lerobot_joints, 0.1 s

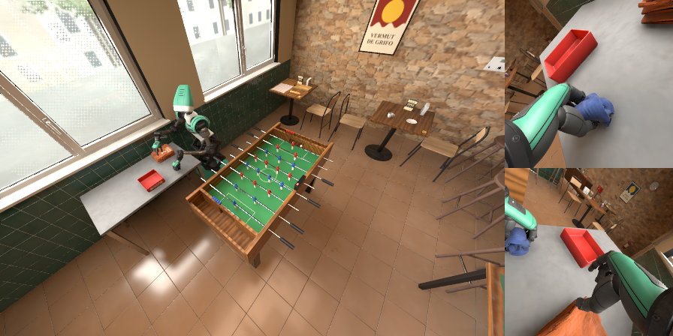R joints 38 24 -33 110 38 -71 4, 529 -29 155, 16 14 -98, 75 63 21, 41, tips 15 8 124, 15 85 126, 6 44 74, -10 40 66, -21 39 59. L joints 4 23 -11 118 15 -73 14, 464 200 19, 1 0 -100, -99 13 -1, 17, tips 15 -31 125, 21 -63 126, 4 -62 126, -13 -62 122, -28 -63 109. Torso joints 260. Base. Camera 635 1816 1436, -41 -53 -74, -74 67 -6
{"right_j1.pos": 37.7, "right_j2.pos": 24.4, "right_j3.pos": -33.2, "right_j4.pos": 110.3, "right_j5.pos": 38.2, "right_j6.pos": -70.8, "right_j7.pos": 4.4, "right_grip.pos": 43, "right_thumb_x.pos": 14.9, "right_thumb_y.pos": 8.4, "right_thumb_z.pos": 124.2, "right_index_x.pos": 15.1, "right_index_y.pos": 85.2, "right_index_z.pos": 125.7, "right_middle_x.pos": 6.1, "right_middle_y.pos": 43.7, "right_middle_z.pos": 74.1, "right_ring_x.pos": -10.0, "right_ring_y.pos": 40.3, "right_ring_z.pos": 66.0, "right_little_x.pos": -21.5, "right_little_y.pos": 38.9, "right_little_z.pos": 59.3, "left_j1.pos": 4.0, "left_j2.pos": 23.4, "left_j3.pos": -10.8, "left_j4.pos": 118.4, "left_j5.pos": 15.2, "left_j6.pos": -73.2, "left_j7.pos": 13.6, "left_grip.pos": 17, "left_thumb_x.pos": 15.3, "left_thumb_y.pos": -30.7, "left_thumb_z.pos": 124.7, "left_index_x.pos": 21.4, "left_index_y.pos": -62.8, "left_index_z.pos": 126.0, "left_middle_x.pos": 4.1, "left_middle_y.pos": -61.6, "left_middle_z.pos": 125.6, "left_ring_x.pos": -13.0, "left_ring_y.pos": -62.1, "left_ring_z.pos": 122.0, "left_little_x.pos": -28.0, "left_little_y.pos": -63.3, "left_little_z.pos": 109.4, "t1.pos": 259.6, "forward.pos": 0.0, "left.pos": 0.0, "turn_left.pos": 0.0}

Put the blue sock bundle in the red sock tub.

{"right_j1.pos": 37.7, "right_j2.pos": 24.4, "right_j3.pos": -33.2, "right_j4.pos": 110.3, "right_j5.pos": 38.2, "right_j6.pos": -70.8, "right_j7.pos": 4.4, "right_grip.pos": 43, "right_thumb_x.pos": 15.0, "right_thumb_y.pos": 8.3, "right_thumb_z.pos": 124.2, "right_index_x.pos": 15.1, "right_index_y.pos": 85.4, "right_index_z.pos": 125.7, "right_middle_x.pos": 5.8, "right_middle_y.pos": 43.3, "right_middle_z.pos": 73.5, "right_ring_x.pos": -10.2, "right_ring_y.pos": 40.4, "right_ring_z.pos": 65.2, "right_little_x.pos": -21.2, "right_little_y.pos": 38.9, "right_little_z.pos": 59.5, "left_j1.pos": 4.3, "left_j2.pos": 23.2, "left_j3.pos": -10.5, "left_j4.pos": 119.4, "left_j5.pos": 15.1, "left_j6.pos": -74.3, "left_j7.pos": 14.2, "left_grip.pos": 1, "left_thumb_x.pos": 15.2, "left_thumb_y.pos": -34.3, "left_thumb_z.pos": 124.6, "left_index_x.pos": 20.4, "left_index_y.pos": -60.8, "left_index_z.pos": 124.9, "left_middle_x.pos": 4.1, "left_middle_y.pos": -60.8, "left_middle_z.pos": 125.3, "left_ring_x.pos": -13.0, "left_ring_y.pos": -62.3, "left_ring_z.pos": 122.0, "left_little_x.pos": -27.9, "left_little_y.pos": -63.4, "left_little_z.pos": 109.4, "t1.pos": 259.7, "forward.pos": -0.2, "left.pos": 0.0, "turn_left.pos": 0.0}
